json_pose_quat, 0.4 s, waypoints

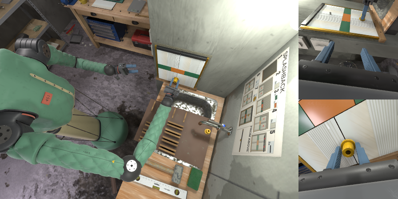R 905 125 116, 48 88 0, 86 -47 -20, 37. L 612 240 197, 99 -12 0, 1 8 -100, 70. Base. Camera 735 -379 1053, -5 38 -93, 99 -12 -10
{"right": {"position": [0.905, 0.125, 0.116], "rotation": [0.418, -0.642, -0.298, -0.570], "gripper": 0.037}, "left": {"position": [0.612, 0.240, 0.197], "rotation": [0.490, -0.447, 0.548, -0.510], "gripper": 0.070}, "base": [0.000, 0.000, 0.000]}

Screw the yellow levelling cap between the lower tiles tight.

{"right": {"position": [0.905, 0.125, 0.115], "rotation": [0.137, -0.455, -0.543, -0.692]}}
